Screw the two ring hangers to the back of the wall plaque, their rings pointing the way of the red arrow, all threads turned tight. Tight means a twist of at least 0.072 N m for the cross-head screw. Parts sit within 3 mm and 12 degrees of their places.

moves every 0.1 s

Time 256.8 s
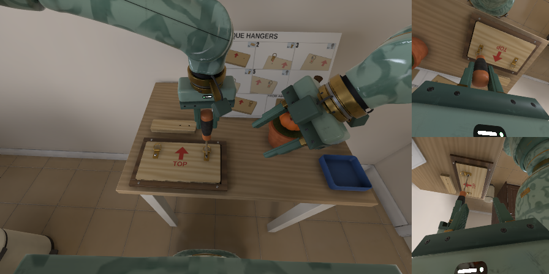C553 R527574304441580507524526407056e623554275 L499586322500600501400500506028e433506305 E501554

L500504499500559501500
L500504499500559501500
L501504499500559502500
L501504500499559502500
L500504498500559502500
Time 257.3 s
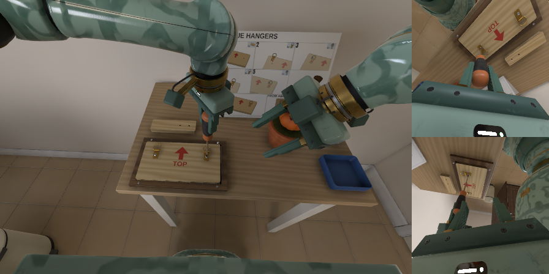C553 R527574304441580507524526407056e622554275 L500586322500600500458500591028e430518310 E501554

L498504499500559501500
L498504499500559501500
L498504499500558501500
L499504499500559502500
L499504499500559502500
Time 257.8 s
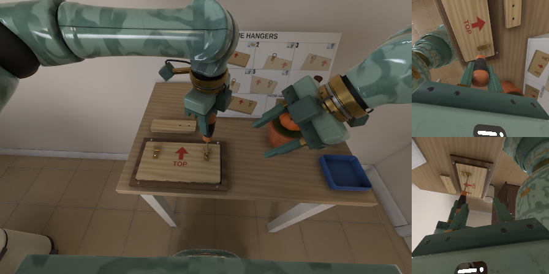C553 R527574304441580507524526407056e622554275 L500586321500600500559500580028e428529312 E501554

L497504499500559501500
L497504499500559501500
L497504499500559501500e499529500
L497504500500559501500
L497504500500559501500
